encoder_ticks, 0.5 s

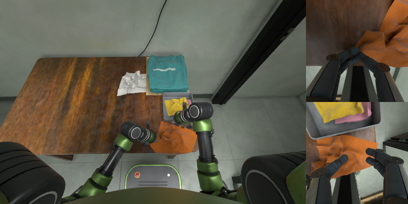R joints -6 -15 129 28 -101 109, 376 -168 117, 8 -19 -98, -12 -98 18, 40, tips 0 -29 145, 12 28 146, -12 28 147. L joints -30 -20 119 35 -78 113, 306 24 40, 7 -1 -100, -7 -100 0, 0, tips 0 7 146, 12 -4 147, -12 -4 147. Torso joints 621. Base. Head 0 60. Camera 98 0 859, 50 0 -87, 0 -100 0
1982,1883,3517,2367,901,3288,40,0,-29,145,12,28,146,-12,28,147,1705,1815,3404,2442,1164,3338,0,0,7,146,12,-4,147,-12,-4,147,621,0,0,2048,2048,2732

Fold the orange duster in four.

1969,1803,3548,2386,959,3307,40,0,-29,145,12,28,146,-12,28,147,1819,1842,3383,2477,1058,3214,0,0,-7,140,12,7,142,-12,7,143,621,0,0,2048,2049,2732
